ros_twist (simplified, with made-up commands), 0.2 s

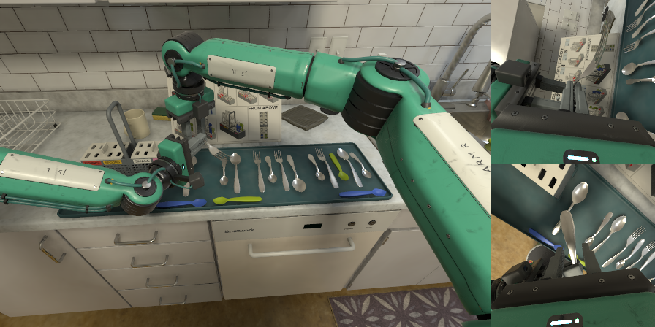R 652 102 1100, 6 6 -100, 72 -69 0, 32. L 631 84 1102, 88 -48 0, 0 -1 -100, 2. Base. Head -3 41. Camera 140 -3 1446, 75 -4 -66, -6 -100 0

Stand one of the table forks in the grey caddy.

right_twist: {linear: {x: -0.002, y: 0.000, z: 0.009}, angular: {x: 0.01, y: 0.00, z: 0.00}}
right_gripper: {position: 0.032}
left_twist: {linear: {x: 0.000, y: 0.000, z: 0.000}, angular: {x: 0.00, y: 0.00, z: 0.00}}
left_gripper: {position: 0.000}
cmd_vel: {linear: {x: 0.000, y: 0.000}, angular: {z: 0.00}}
head: {pan: 0.00, tilt: 0.00}
